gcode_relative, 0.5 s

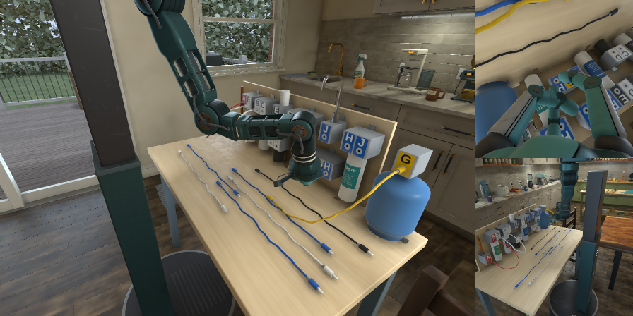R 404 -296 158, 57 39 -73, 42 63 66, 27, tips 0 29 107, 16 9 152, -15 9 153. Base. Camera -134 -735 579, 47 75 -46, 85 -53 0

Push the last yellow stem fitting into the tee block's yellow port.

G91 G1 X-28.6 Y65.9 Z-62.4 A5.9 B4.5 C18.7 S27.2
